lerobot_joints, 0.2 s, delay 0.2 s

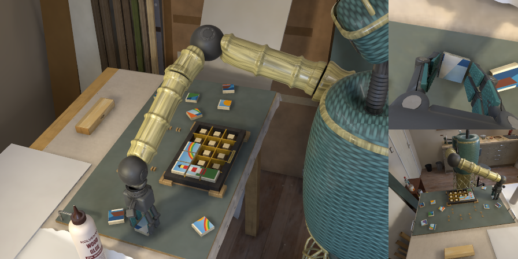R joints 106 3 64 95 -75 -65 1, 655 213 962, 0 0 -100, 99 -13 0, 60. Torso joints 717. Base. Camera 86 961 2073, 34 -70 -63, -92 -38 -8
{"j1.pos": 105.6, "j2.pos": 3.5, "j3.pos": 64.1, "j4.pos": 94.7, "j5.pos": -74.8, "j6.pos": -64.5, "j7.pos": 1.5, "grip.pos": 53, "t1.pos": 716.9, "forward.pos": 0.0, "left.pos": 0.0, "turn_left.pos": 0.0}

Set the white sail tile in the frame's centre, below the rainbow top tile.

{"j1.pos": 105.5, "j2.pos": 3.3, "j3.pos": 63.8, "j4.pos": 94.6, "j5.pos": -75.0, "j6.pos": -64.1, "j7.pos": 1.6, "grip.pos": 53, "t1.pos": 716.9, "forward.pos": 0.1, "left.pos": 0.0, "turn_left.pos": 0.0}
